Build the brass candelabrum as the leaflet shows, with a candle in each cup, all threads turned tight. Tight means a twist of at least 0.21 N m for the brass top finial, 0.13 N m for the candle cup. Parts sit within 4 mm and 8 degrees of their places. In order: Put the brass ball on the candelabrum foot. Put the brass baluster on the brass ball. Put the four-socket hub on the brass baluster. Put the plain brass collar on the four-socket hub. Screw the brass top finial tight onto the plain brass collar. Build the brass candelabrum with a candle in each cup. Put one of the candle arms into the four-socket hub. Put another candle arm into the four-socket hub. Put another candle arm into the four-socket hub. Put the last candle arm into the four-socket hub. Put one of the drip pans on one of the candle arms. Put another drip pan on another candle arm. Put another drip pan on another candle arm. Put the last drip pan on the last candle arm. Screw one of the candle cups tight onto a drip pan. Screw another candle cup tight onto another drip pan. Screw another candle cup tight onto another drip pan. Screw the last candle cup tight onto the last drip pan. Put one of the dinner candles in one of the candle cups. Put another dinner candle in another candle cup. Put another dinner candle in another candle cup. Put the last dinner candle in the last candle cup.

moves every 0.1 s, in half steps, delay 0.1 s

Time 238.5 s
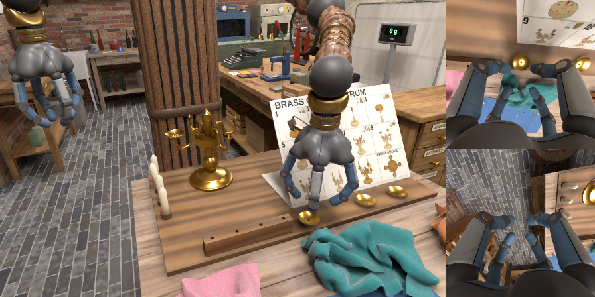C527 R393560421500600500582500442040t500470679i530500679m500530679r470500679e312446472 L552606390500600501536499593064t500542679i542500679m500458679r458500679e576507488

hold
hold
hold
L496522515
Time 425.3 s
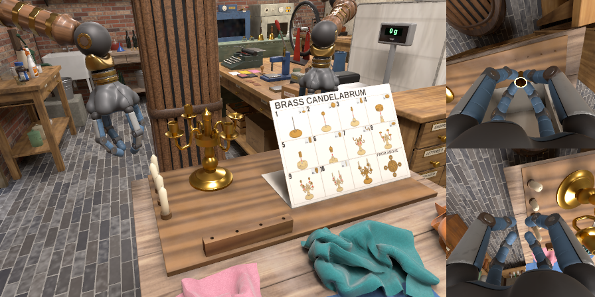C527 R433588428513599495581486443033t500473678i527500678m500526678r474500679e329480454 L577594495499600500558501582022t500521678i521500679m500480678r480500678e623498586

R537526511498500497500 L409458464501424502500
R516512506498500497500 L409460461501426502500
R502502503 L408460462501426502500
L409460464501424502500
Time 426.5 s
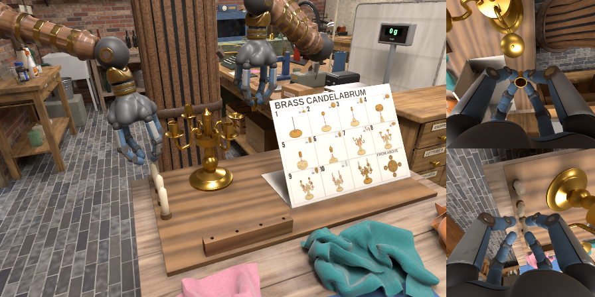C527 R442594430517598493580482443033t500473679i527500679m500526679r474500679e334488451 L520567471497600498413498549022t500521678i521500679m500480678r480500678e590539539

L457478484500460503500e496470442
L477486492498478501500e503476466
Le504488488
L501498504
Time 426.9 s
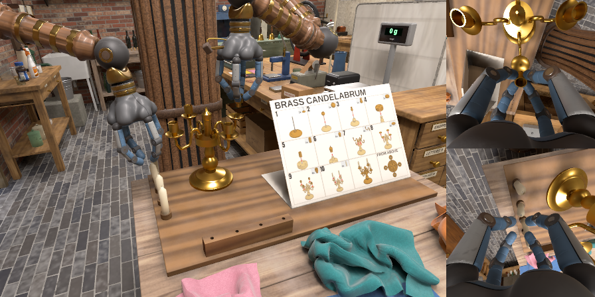C527 R442594430517598493580482443033t500473679i527500679m500526679r474500679e334488451 L510563466497600497402497519022t500521678i521500679m500480678r480500678e589533525

L502500503500500503500
hold
hold
hold
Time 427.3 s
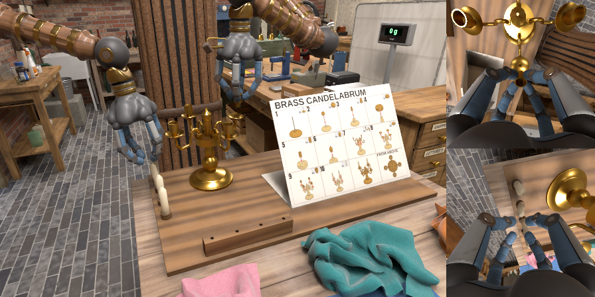C527 R442594430517598493580482443033t500473679i527500679m500526679r474500679e334488451 L509563466496600497402496518022t500521678i521500679m500480678r480500678e589534525

hold
L501498504
L503498505
hold
hold
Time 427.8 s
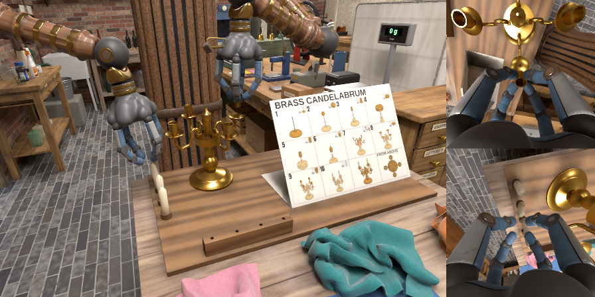C527 R442594430517598493580482443033t500473679i527500679m500526679r474500679e334488451 L510563466496600497402496518022t500521678i521500679m500480678r480500678e589534526

L502498503500498500500
L498502501500488500500e509486491
L496506498500478500500e516476484
L495508496501470502500e514476485
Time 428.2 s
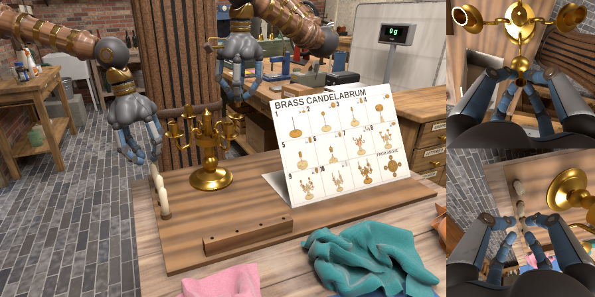C527 R442594430517598493580482443033t500473679i527500679m500526679r474500679e334488451 L510563466496600497401496515022t500521678i521500679m500480678r480500678e590533525

L496508498501466502500e511478488
L494508499501468502500e514476488
L497508500501474502500e514476488
L497514500500484500500e508488494
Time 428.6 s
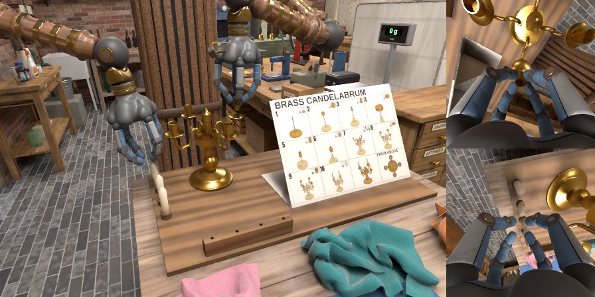C527 R442594430517598493580482443033t500473679i527500679m500526679r474500679e334488451 L508565465496600497401496491022t500521678i521500679m500480678r480500678e593527522

L497518500m500512494r513501494e501500502
L498514501
L502510503
L502508503
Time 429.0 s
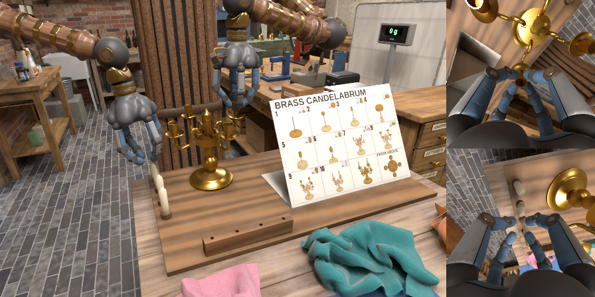C527 R442594430517598493580482443033t500473679i527500679m500526679r474500679e334488451 L507568464496600497401496484022t500521678i521500679m500480678r480501678e593526522

L501506502
hold
hold
hold
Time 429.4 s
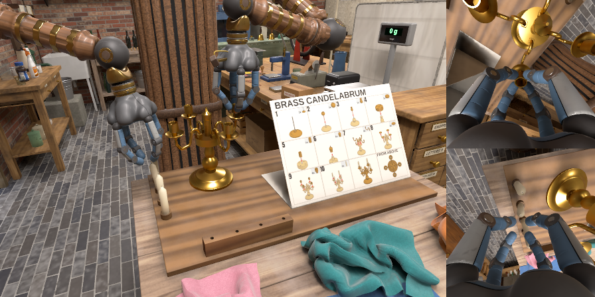C527 R442594430517598493580482443033t500473679i527500679m500526679r474500679e334488451 L508570464496600497401496484022t500521678i521500679m500480678r480501679e593527523

L501500504
L501502504
L502504503
L502502503500508500500
L502500503497544500500e518470487
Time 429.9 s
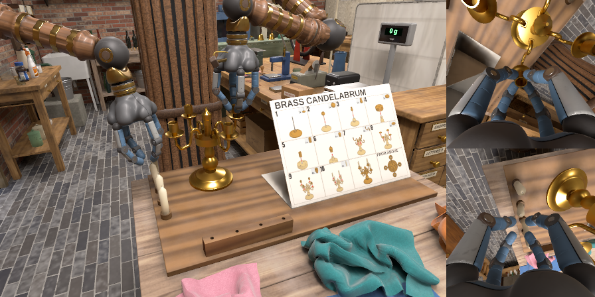C527 R442594430517598493580482443033t500473679i527500679m500526679r474500679e334488451 L507571464496600497401496484022t500522678i521501679m500481678r480501679e593527523

L502502503497582500500
L501500502496600498500e533436470
L501500502496604498500
L501500502498604497500e525434470
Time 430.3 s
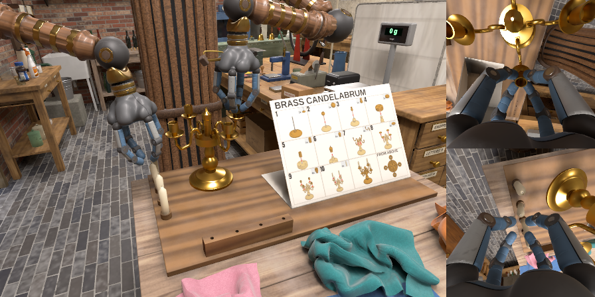C527 R442594430517598493580482443033t500473679i527500679m500526679r474500679e334488451 L507571464496600497406497535022t500522678i521500679m500481678r480501679e598518519

L501500502498602497500
L501500502496602498500e518436473
L502500503497604500500t500490495r514499493
L501500502497604500500
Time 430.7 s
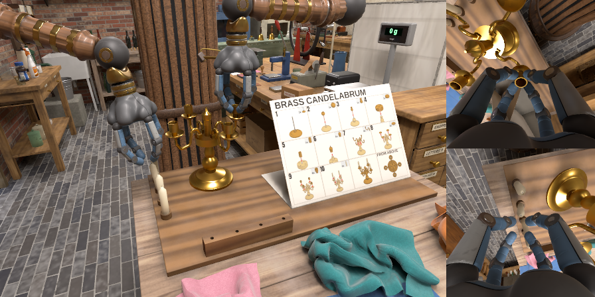C527 R442594430517598493580482443033t500473679i527500679m500526679r474500679e334488451 L507571464496600497459501591022t500522678i520500678m499481678r480501679e603504512

L501500502498600497500e509442474
L501500502496598498500
L501500504496598498500e501446477
L501500504498598497500
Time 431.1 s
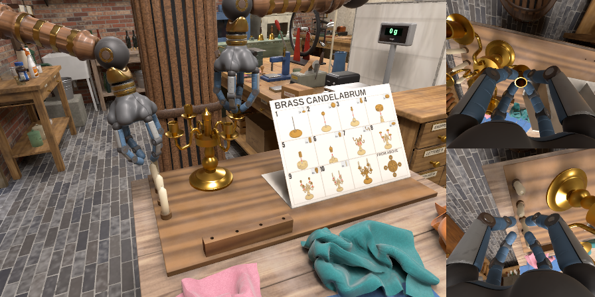C527 R442594430517598493580482443033t500473679i527500679m500526679r474500679e334488451 L507571464496600498534503594022t500521678i520500678m500481678r480501679e605491507

L501500504498600497500
L501500502497600500500e499448481
L502500503496598498500i486502493m501512494
L501500504496598498500
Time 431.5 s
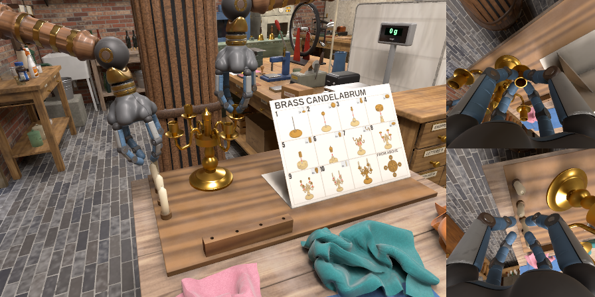C527 R442594430517598493580482443033t500473679i527500679m500526679r474500679e334488451 L507571464496600498590504544022t500521678i521500678m500480678r480501678e604480502

L501500504498598497500
L501500504498598497500e491452480
L501500504496598498500
L502500503496598498500
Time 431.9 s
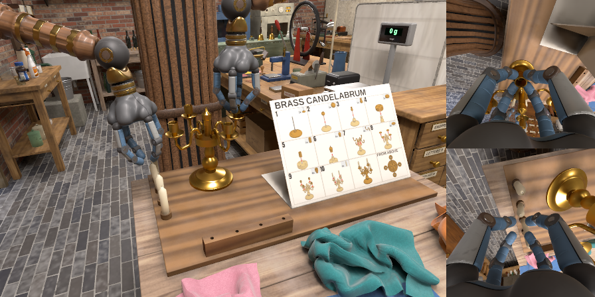C527 R442594430517598493580482443033t500473679i527500679m500526679r474500679e334488451 L507571464497600498596502471022t500521678i521500679m500480678r480500678e603469498

L502500503496598498500e490458485
L502500503496598498500
L502500503496600498500
L502500503496600498500e485458486
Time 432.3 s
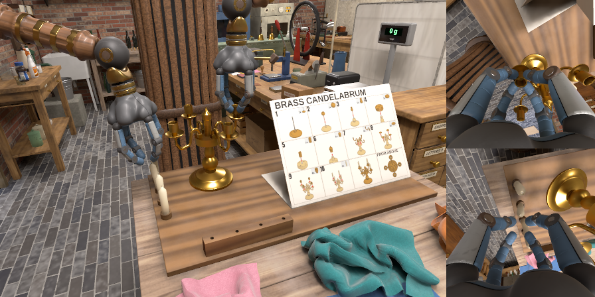C527 R442594430517598493580482443033t500473679i527500679m500526679r474500679e334488451 L507571464496600497550499414022t500521678i521500679m500480678r480500678e601460495

L502500503495598496500
L502500503495598496500
L502500503498596497500
L502500503498594497500e484464487
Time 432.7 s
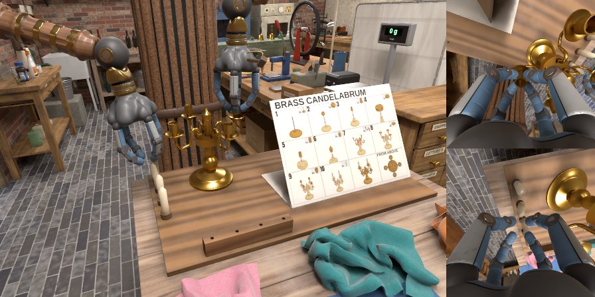C527 R442594430517598493580482443033t500473679i527500679m500526679r474500679e334488451 L507571464496600496477496403022t500521678i521500679m500480678r480500678e598451492

L502500503497576500500
L502500503497540500500
hold
L502500503500500500500
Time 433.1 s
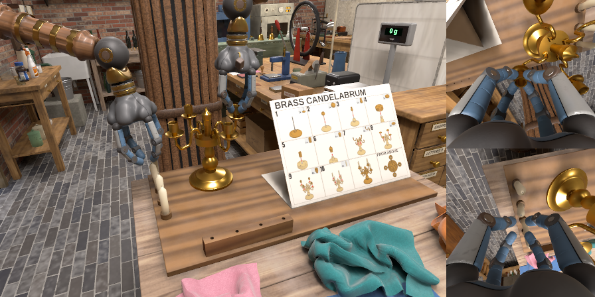C527 R442594430517598493580482443033t500473679i527500679m500526679r474500679e334488451 L507571464496600497431495428022t500521678i521500679m500480678r480500678e595446491

hold
hold
Lt500494497i492501496m500506497r508500496
L502500503500498500500t500499500i499500500m500501500r501500500
L502500503500496500500t500501500i501500500m500499500r499500500
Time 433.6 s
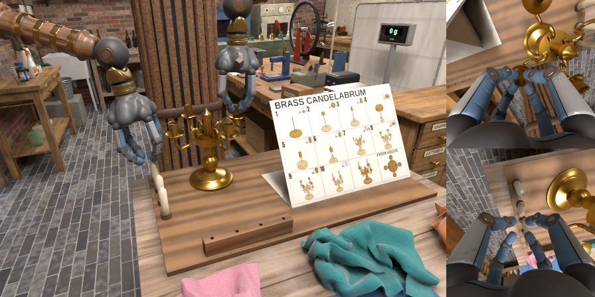C527 R442594430517598493580482443033t500473679i527500679m500526679r474500679e334488451 L507571464496600497431495428022t500522678i521501679m500480678r480500679e595446491

L502500503500494500500t500502500i501500500m500498500r498500500
L502500503500484500500t500502499i502500499m500498499r498500499
L501500502501470502500t500502500i503500500m500497500r498500500
L500500503501442502500r498500500e508522504
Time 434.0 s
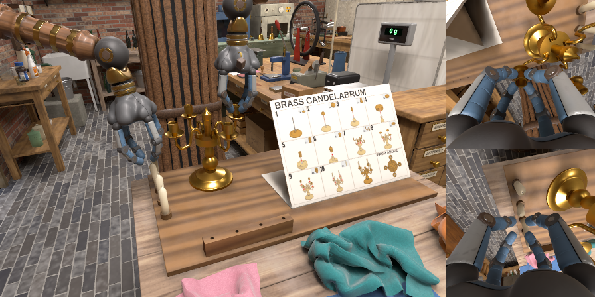C527 R442594430517598493580482443033t500473679i527500679m500526679r474500679e334488451 L507571464496600497436495424026t500524679i523501679m500479678r477500679e596446491

L501500504504414502500t500501500i502500500
L502498503504404502500t500499500e515538511
L501498502502402503500t500499500i501500500m500498500r499500500
L500500503502400503500t500499500r499500500e512534511
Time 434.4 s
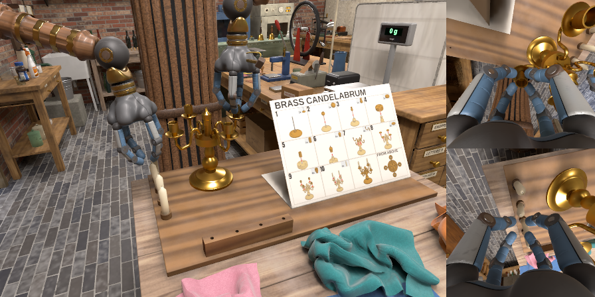C527 R442594430517598493580482443033t500473679i527500679m500526679r474500679e334488451 L507571464496600498487497401030t500525678i525501679m500476679r475500679e599453493

L500500503504400502500t500501500
L501498502504402502500r499500500
L501498502504402502500i501499500m500499500
L501500504504402502500e509544513
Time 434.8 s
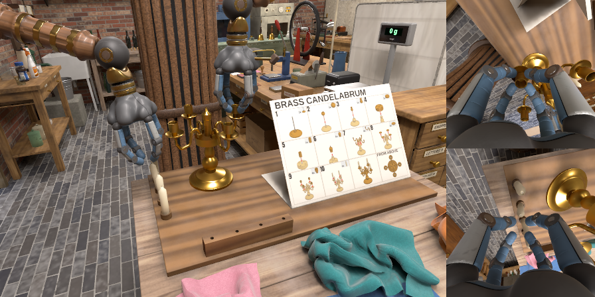C527 R442594430517598493580482443033t500473679i527500679m500526679r474500679e334488451 L507571464496600497559500419031t500525678i525501679m500475679r474500679e602461496

L501500504502400503500
L500498503502400503500e510546518
L500500503504402502500
L501500502504402502500t500501500e506544515
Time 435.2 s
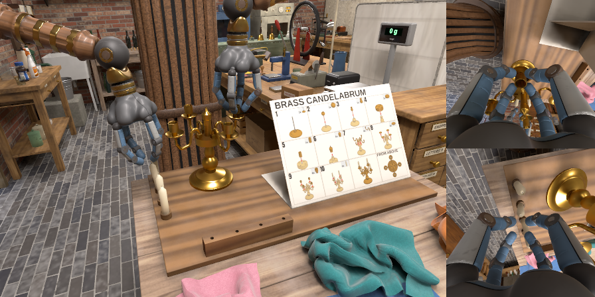C527 R442594430517598493580482443033t500473679i527500679m500526679r474500679e334488451 L507571464496600497598504483032t500526679i526500679m500474679r474500679e604471500

L502500503504402502500
L500498503504402502500
L500500503504400502500e499550516
L501500502501400502500
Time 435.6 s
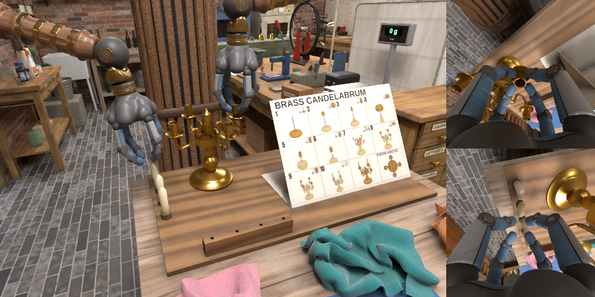C527 R442594430517598493580482443033t500473679i527500679m500526679r474500679e334488451 L507571464496600498584504555033t500527679i526500679m500474679r474500679e605482504

L502500503503402500500e498550518
L501500504504402502500
L500500503502402503500e495552521
L500500503502400503500
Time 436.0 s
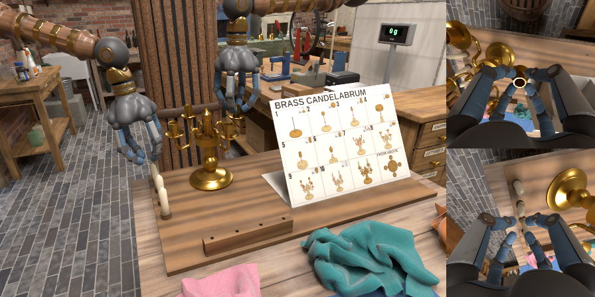C527 R442594430517598493580482443033t500473679i527500679m500526679r474500679e334488451 L507571464496600498523503597033t500527679i526500679m500474679r474500679e605493508

L501498504504400502500
L502498503504398502500e485556520
L502500503504396502500
L500500503503396500500
